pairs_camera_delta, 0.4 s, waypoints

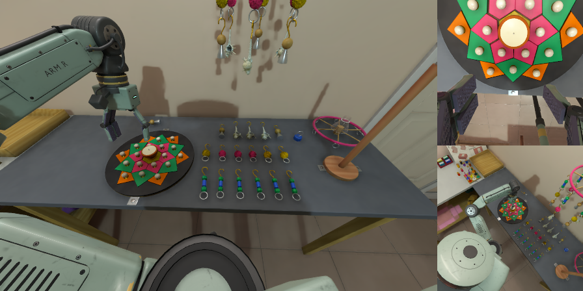R -271 -31 450, -7 83 55, 100 6 2, 85. Base. Head -13 45. Camera 463, 0 -71 -70

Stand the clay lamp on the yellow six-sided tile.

done
